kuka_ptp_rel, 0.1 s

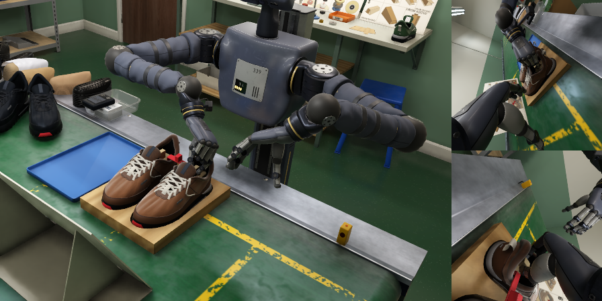R joints 88 20 -87 110 62 -55 -4, 490 95 907, 49 1 -87, -2 100 0, 5, tips 14 33 124, 16 60 126, 6 45 63, -10 43 56, -22 42 51. L joints 83 73 -63 103 113 -71 -63, 520 301 1002, 41 1 -91, -7 100 -2, 96, tips 15 12 123, 21 -106 124, 4 -106 125, -13 -107 122, -28 -104 102. Torso joints 580. Base. Camera 1322 759 1608, -71 -49 -51, -61 79 9

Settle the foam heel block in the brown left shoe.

R: PTP_REL {A1 0.51, A2 -0.05, A3 0.39, A4 -0.03, A5 0.73, A6 -0.36, A7 -0.16}
R: GRIP(7.9)
